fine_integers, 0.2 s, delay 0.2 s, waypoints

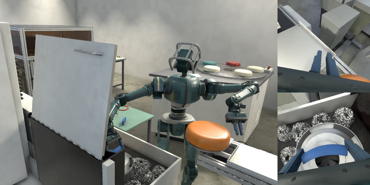R 525 -508 945, 31 35 -88, 75 -66 0, 107. L 620 211 1158, 77 -2 -63, -7 -100 -4, 13. Base. Camera 1692 -400 1747, -95 2 -32, 1 100 3
52537,-50768,94546,-26141,-11860,-6489,10671,61985,21077,115809,-28252,1264,-13416,1333,0,0,0

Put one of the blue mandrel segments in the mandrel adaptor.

55578,-46799,92546,-26117,-11906,-6552,9671,61942,21070,115742,-28259,1134,-13386,1333,14,5,-4
